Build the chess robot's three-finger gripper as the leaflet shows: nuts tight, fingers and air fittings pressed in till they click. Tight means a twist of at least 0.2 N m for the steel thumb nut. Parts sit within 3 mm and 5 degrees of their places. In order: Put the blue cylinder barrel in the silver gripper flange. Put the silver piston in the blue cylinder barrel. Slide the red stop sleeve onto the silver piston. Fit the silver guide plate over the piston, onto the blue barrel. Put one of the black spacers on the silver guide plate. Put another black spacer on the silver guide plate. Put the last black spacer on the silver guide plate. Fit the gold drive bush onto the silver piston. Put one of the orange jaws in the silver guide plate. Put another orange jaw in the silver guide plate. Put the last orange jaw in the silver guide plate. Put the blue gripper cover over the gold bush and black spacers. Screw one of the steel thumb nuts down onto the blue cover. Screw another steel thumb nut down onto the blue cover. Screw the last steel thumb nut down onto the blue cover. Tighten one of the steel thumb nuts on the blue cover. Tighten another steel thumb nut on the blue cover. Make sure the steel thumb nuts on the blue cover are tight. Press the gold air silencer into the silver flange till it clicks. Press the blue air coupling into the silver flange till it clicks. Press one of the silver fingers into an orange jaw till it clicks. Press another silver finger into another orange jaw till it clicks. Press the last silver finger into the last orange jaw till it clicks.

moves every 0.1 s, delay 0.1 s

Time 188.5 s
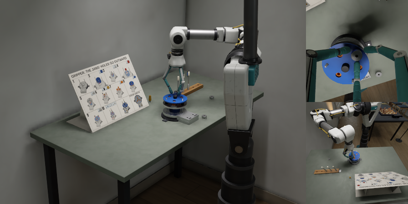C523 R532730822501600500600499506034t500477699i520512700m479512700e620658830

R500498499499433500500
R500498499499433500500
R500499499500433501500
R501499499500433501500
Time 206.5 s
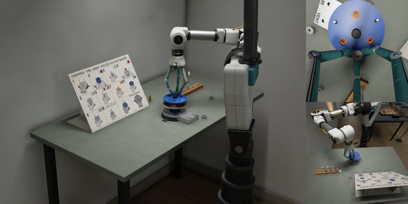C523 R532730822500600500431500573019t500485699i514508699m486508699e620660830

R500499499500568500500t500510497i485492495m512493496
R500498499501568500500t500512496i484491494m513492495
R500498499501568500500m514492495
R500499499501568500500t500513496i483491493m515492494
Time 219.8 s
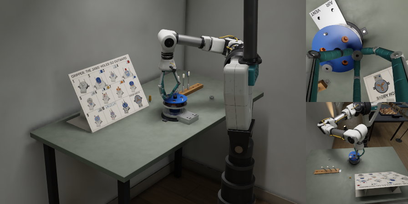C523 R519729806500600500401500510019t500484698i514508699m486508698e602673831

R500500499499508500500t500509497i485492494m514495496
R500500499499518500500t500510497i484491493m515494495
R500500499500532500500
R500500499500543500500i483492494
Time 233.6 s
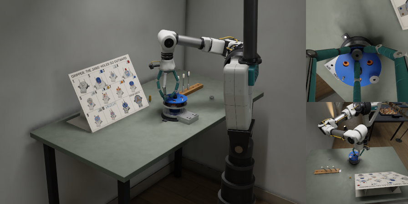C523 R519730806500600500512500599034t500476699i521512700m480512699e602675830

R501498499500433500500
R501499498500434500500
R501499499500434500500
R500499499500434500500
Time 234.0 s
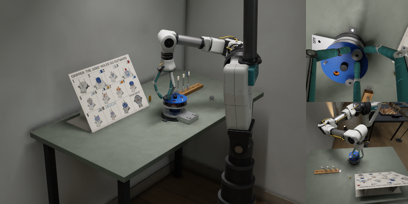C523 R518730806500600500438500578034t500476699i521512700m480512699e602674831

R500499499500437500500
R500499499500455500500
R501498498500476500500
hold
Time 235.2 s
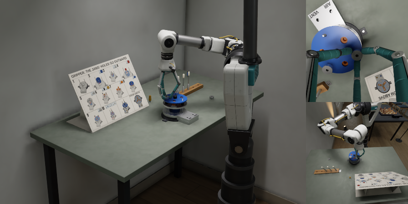C523 R518730806500600500401500516022t500482698i515508698m485509698e602673831

R501499498500528500500i483490494m516490494
R501499498500540500500i483491494m514489494
R500499498500553500500
R500499498500561500500
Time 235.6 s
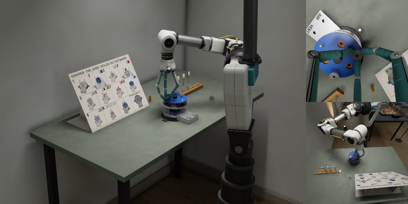C523 R518730806500600500413500549018t500484698i513508698m487509698e602673831

R501499499500566500500
R501499499500567500500
R501499499501568500500
R501499498501568499500
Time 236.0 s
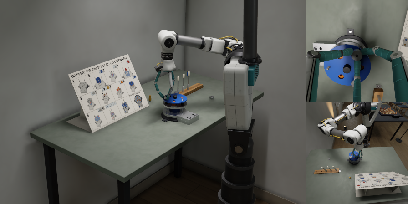C523 R518730806500600499472500596018t500484698i513508698m487509698e602674830

R500499498500569500500
R500499498500569500500
R501499498500568500500
R500499498500568500500
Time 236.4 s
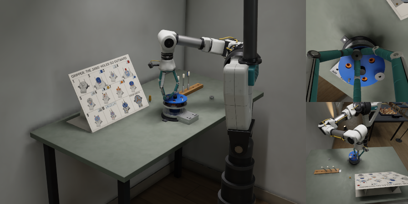C523 R518730806500600500550500586018t500484698i513508698m487509698e602675830

R500499498500568500500
R500499499500568500500
R500499499501568500500
R500499499501568500500
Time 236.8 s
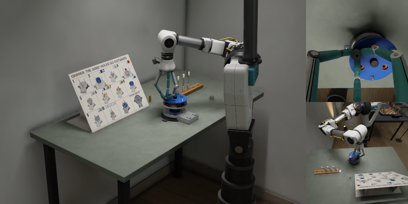C523 R518730806500600499597500524018t500484698i513508698m487509698e602676830

R500499498501569500500
R500499499500569500500
R500499499500569500500
R500499499500568500500
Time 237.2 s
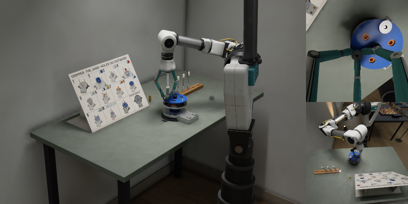C523 R518730806500600500584500446018t500484698i513508698m487509698e601677830

R500499499500568500500
R500499499500568500500
R500499499500568500500
R500499499500568500500
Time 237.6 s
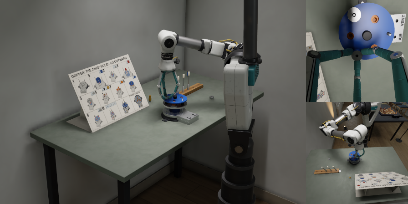C523 R518730806500600500519500402018t500484698i513508698m487509698e601678830

R501499499500569500500
R501499499500569500500
R501499499500568500500
R501499499500564499500
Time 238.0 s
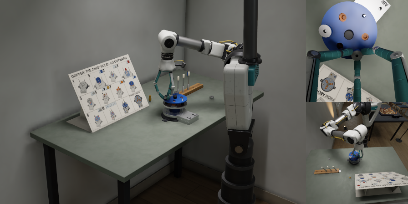C523 R518730806500600500442500418018t500484698i513508698m487509698e601680829

R501499499500546499500
hold
hold
hold
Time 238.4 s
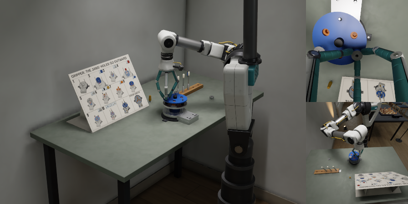C523 R518730806500600500410500456018t500484698i513508698m487509698e601681829

hold
R501499499500489500500t500508498i488492496m510491496
R501499499500476501500t500503499i496497499m504497499
R501499499500459501500t500499500i501500500m500501500
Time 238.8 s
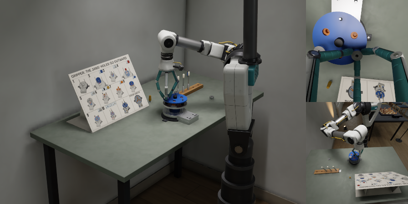C523 R518730806500600500413500451019t500484698i513509699m486508699e601681829

R500499499500446501500t500499500i502500500m500502500
R500499499501438500500t500498500i502500500m499502500
R500499498501434500500t500498500i502500500m498501500
R501499498500433500500t500496500i502501500m497502500
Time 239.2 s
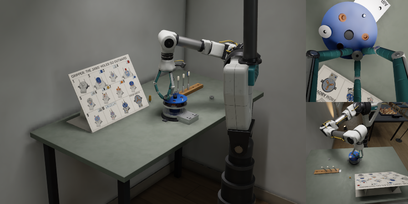C523 R518730806500600500458500409024t500482698i516510699m485510699e601680829

R501498498500433500500t500497500i503502500m497501500
R500498499500434500500t500497500i503501500m497501500
R500498499500434500500t500498501i503501500
R500499499500434500500t500498501
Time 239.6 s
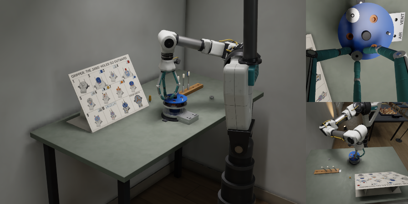C523 R518730806500600500535500406031t500478698i519511699m481512699e601678830

R501499498500433500500m499500501
R501499498500433500500
R500498498500433501500m499500500
R500498499500433501500
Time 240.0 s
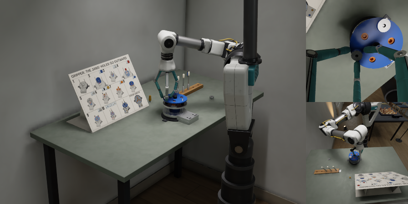C523 R519730806500600500591500459034t500477699i520512699m480512700e601677830

R501499499500433500500
R501499499500434500500
R500499498500434500500
R500498499500434500500
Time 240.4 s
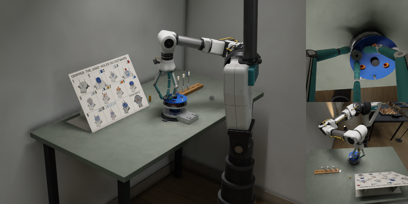C523 R519730806500600500593500536034t500477699i520512699m479512699e602676830

R500498498500433500500
R501499499500433500500
R501499499500433500500
R501499499500433500500
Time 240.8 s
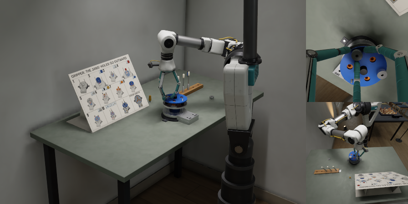C523 R518730806500600500540500592034t500477699i520512699m479512699e601675830

R500498498500433500500
R500498498500434500500
R501498499500434500500
R501499499500434500500
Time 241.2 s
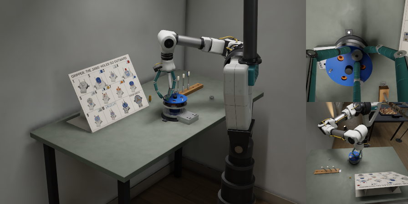C523 R518730806500600500463500593034t500477699i520512699m479512699e602674830

R501499499500433500500
R500499498500433500500
R500499499500437500500
R500499499500455500500
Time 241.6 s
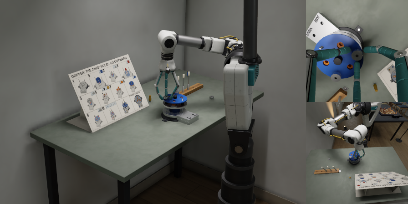C523 R518730806500600500408500539034t500477699i520512699m479512699e602674831

R501498499
R501498498500492500500
hold
hold
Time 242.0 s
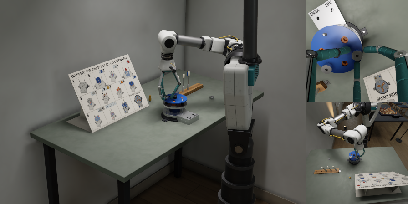C523 R519730806500600500401500511034t500477699i520512699m479512699e602673831

R500499499
Rt500505500i496497500m504498500
R500499499500501500500t500511500i491495500m509495500
R500499499500503500500t500503499i496498499m504498499
R500499498500505500500t500507498i490494497m510494497
R501499499500509500500t500511496i486492495m514492495
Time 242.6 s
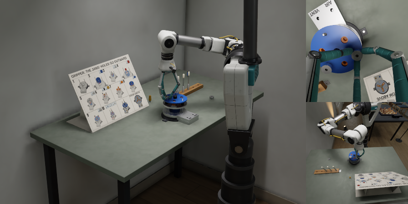C523 R518730806500600500401500512022t500483700i515509699m485509699e602673831

R501498499500513500500
R501498499500523500500i487493495
R501498498500534500500i486492495m512491495
R501499498500547500500m512490495
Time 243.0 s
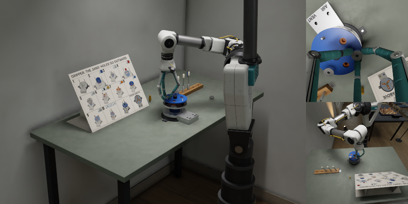C523 R518730806500600500403500526019t500484699i514508699m487509699e602673831

R501499498500557500500t500511497
R501498498500564500500i485492494
R500498498500567500500t500511496m513490494
R500498498500568500500i485491494m514489494
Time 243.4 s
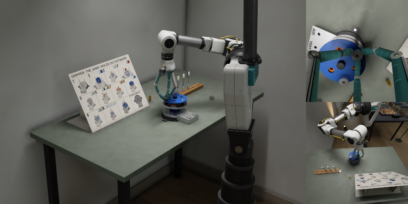C523 R518730806500600500437500577019t500485699i514508699m487509699e602674830

R500499499500568500500
R501498499500568500500
R501498498500568500500
R500498498500568500500
